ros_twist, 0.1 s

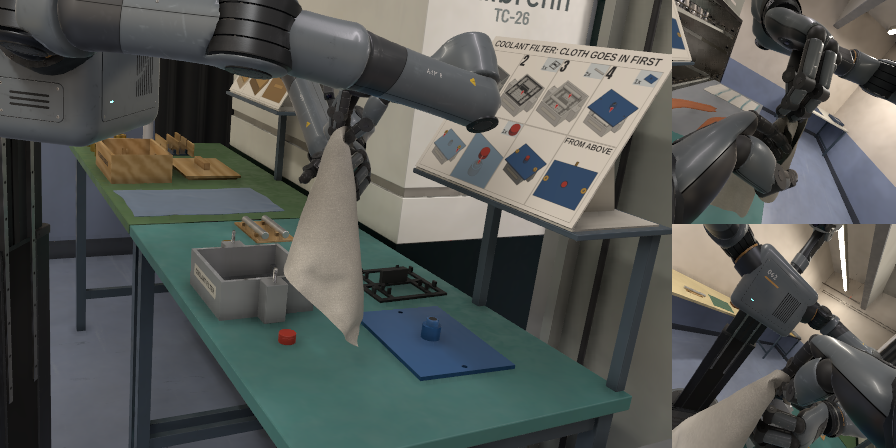R 457 7 1193, -40 12 -91, -86 29 41, 0, tips 14 43 123, 24 49 125, 6 52 125, -13 47 121. L 425 16 1123, -55 -75 -38, -80 59 -1, 24, tips 17 -27 123, 25 -67 125, 6 -67 124, -14 -67 121. Base. Camera 558 -1060 1366, -9 96 -28, 99 12 10

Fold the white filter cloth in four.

right_twist: {linear: {x: 0.000, y: 0.000, z: 0.000}, angular: {x: 0.00, y: 0.00, z: 0.00}}
right_gripper: {position: 0.001}
right_thumb: {thumb_x: 0.000, thumb_y: 0.000, thumb_z: 0.000}
right_index: {index_x: 0.000, index_y: 0.000, index_z: 0.000}
right_middle: {middle_x: 0.000, middle_y: 0.000, middle_z: 0.000}
right_ring: {ring_x: 0.000, ring_y: 0.000, ring_z: 0.000}
left_twist: {linear: {x: -0.038, y: -0.003, z: -0.060}, angular: {x: 0.00, y: 0.00, z: 0.00}}
left_gripper: {position: 0.024}
left_thumb: {thumb_x: 0.000, thumb_y: 0.000, thumb_z: 0.000}
left_index: {index_x: 0.000, index_y: 0.000, index_z: 0.000}
left_middle: {middle_x: 0.000, middle_y: 0.000, middle_z: 0.000}
left_ring: {ring_x: 0.000, ring_y: 0.000, ring_z: 0.000}
cmd_vel: {linear: {x: 0.000, y: 0.000}, angular: {z: 0.00}}
